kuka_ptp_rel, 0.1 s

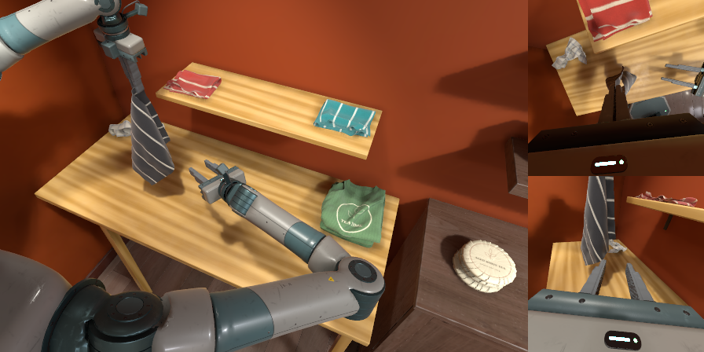R joints 59 60 -75 123 -144 18 36, 630 -126 233, 60 74 -29, 77 -63 -1, 45. L joints 111 13 -85 67 98 -104 35, 703 61 457, 13 2 -99, -34 -94 -7, 2. Torso joints 739. Base. Camera -31 -462 983, 66 13 -74, 21 -98 2

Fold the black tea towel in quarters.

R: PTP_REL {A1 0.42, A2 -0.03, A3 -0.89, A4 -0.50, A5 0.64, A6 -1.39, A7 -0.64}
L: PTP_REL {A1 -0.22, A2 0.17, A3 0.43, A4 0.05, A5 0.05, A6 -0.07, A7 -3.72}
L: GRIP(0.0)
